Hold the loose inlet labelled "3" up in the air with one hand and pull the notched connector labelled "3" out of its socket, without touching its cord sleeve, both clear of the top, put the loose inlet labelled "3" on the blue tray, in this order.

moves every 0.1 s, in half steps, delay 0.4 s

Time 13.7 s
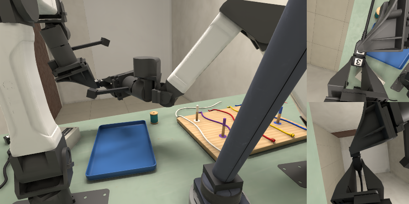C521 R457529400442495581500400494019 L446534393514597521538515409030

R415492389502448501500 L598476533519520462500
hold
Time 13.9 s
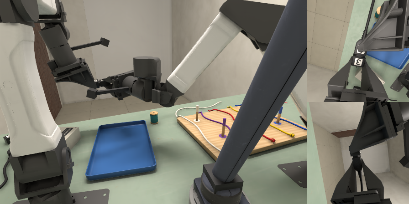C521 R457529400442495581499400494019 L445534393513597521539515409030

hold
hold
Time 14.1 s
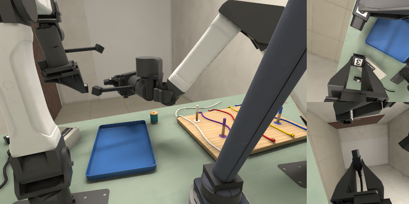C521 R468530414462496592497400495019 L432537389494599513545515412030

hold
hold
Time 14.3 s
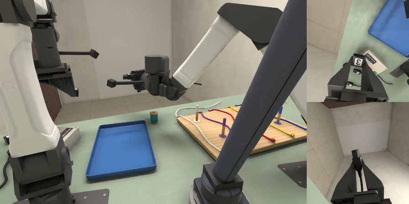C521 R473529420469496595497400495019 L434538388495599513544513411030

hold
hold
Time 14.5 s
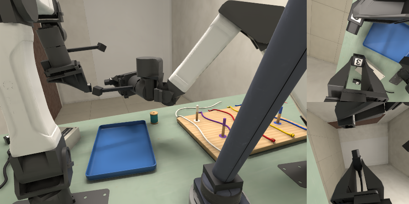C521 R459529401446495584498400493019 L442536391508598518540514409030

hold
hold
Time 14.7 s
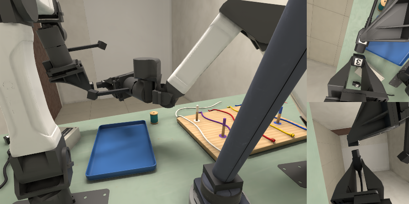C521 R457529399442495581498400493019 L444535392510598519540513409030

hold
hold
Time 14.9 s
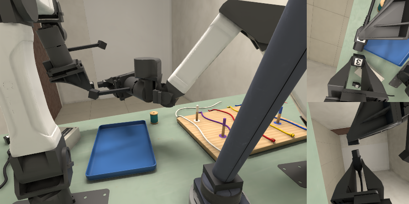C521 R457529400442495582498400493019 L444535392511598519540513409030

R513500510487498498500
R526506515473496492500
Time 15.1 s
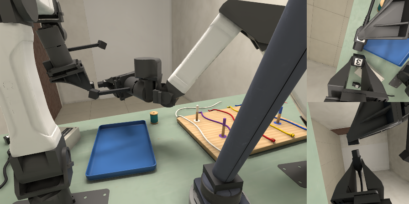C521 R457529400442495582498400493019 L444535392511597520541514410030

R543510522458496489500
R558500529447496488500
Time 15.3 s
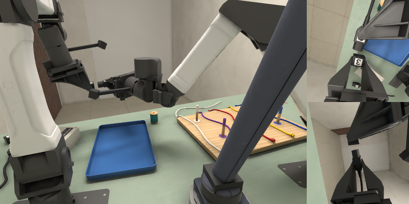C521 R457529400442495582498400493019 L444535392511597520540514410030

R564486531441498488500
R562482527436496489500
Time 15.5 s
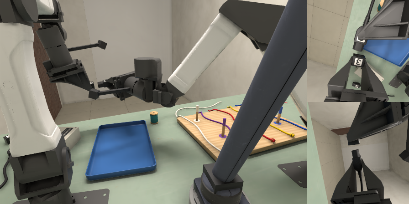C521 R457530400442496582498400493019 L444535392511597520540514409030

R562496521434496485500
R560506517432494484500
